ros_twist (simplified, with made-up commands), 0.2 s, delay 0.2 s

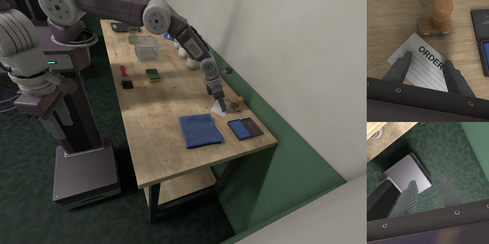R 380 125 153, 0 0 -100, 93 -36 0, 40. L 274 792 19, 17 51 -84, 95 -32 0, 60. Camera 781 271 574, -58 36 -73, 37 92 15

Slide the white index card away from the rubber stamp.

right_twist: {linear: {x: 0.000, y: 0.000, z: 0.000}, angular: {x: 0.00, y: 0.00, z: 0.00}}
right_gripper: {position: 0.040}
left_twist: {linear: {x: -0.017, y: -0.031, z: 0.001}, angular: {x: 0.01, y: 0.02, z: 0.69}}
left_gripper: {position: 0.060}
